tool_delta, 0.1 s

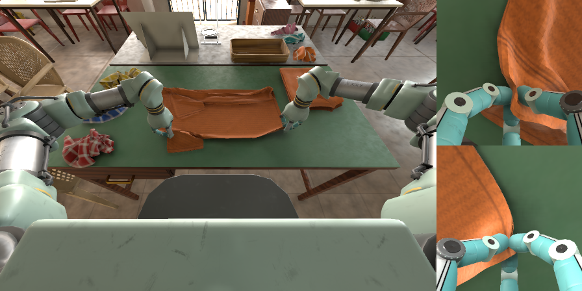R 317 533 423, 3 100 0, 50 -2 -87, 1, tips 0 -9 143, 7 4 143, -7 4 143. L -227 525 382, -4 100 -1, 26 2 97, 3, tips 0 15 143, 7 1 142, -7 -1 142. Base. Head 0 58. Camera 1372, 0 85 53, 100 0 0

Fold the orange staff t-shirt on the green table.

R504494487500500500524t500522485i472484474m528484475 L506513479500500500520t500478487i470512475m528513476 B500500500 E499499
